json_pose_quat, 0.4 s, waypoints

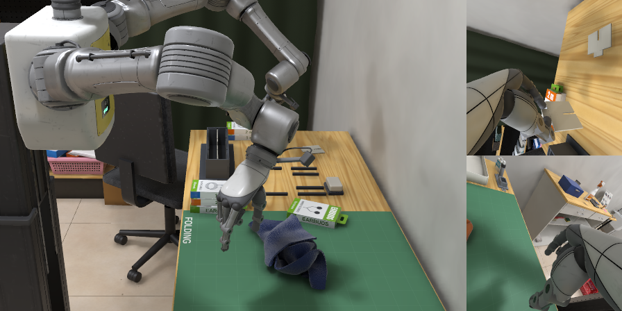R 446 -338 1014, -1 0 -100, -72 -70 1, 53, tips 11 4 134, 16 99 135, 7 47 80, -11 44 71. L 554 460 958, -48 27 -84, -49 -87 0, 7, tips 17 -35 122, 19 -68 124, 7 -48 70, -11 -46 62. Base. Camera 387 -1277 1636, 4 90 -43, 100 -3 2
{"right": {"position": [0.446, -0.338, 1.014], "rotation": [0.003, 0.921, -0.389, -0.002], "gripper": 0.053, "thumb": [0.011, 0.004, 0.134], "index": [0.016, 0.099, 0.135], "middle": [0.007, 0.047, 0.080], "ring": [-0.011, 0.044, 0.071]}, "left": {"position": [0.554, 0.460, 0.958], "rotation": [0.072, -0.927, 0.241, 0.277], "gripper": 0.007, "thumb": [0.017, -0.035, 0.122], "index": [0.019, -0.068, 0.124], "middle": [0.007, -0.048, 0.070], "ring": [-0.011, -0.046, 0.062]}, "base": [0.000, 0.000, 0.000]}

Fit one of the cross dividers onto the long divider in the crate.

{"right": {"gripper": 0.052, "index": [0.016, 0.098, 0.135]}, "left": {"position": [0.517, 0.455, 0.972], "rotation": [-0.001, -0.955, -0.006, 0.297], "gripper": 0.000, "thumb": [0.018, -0.041, 0.121], "index": [0.019, -0.063, 0.122]}}
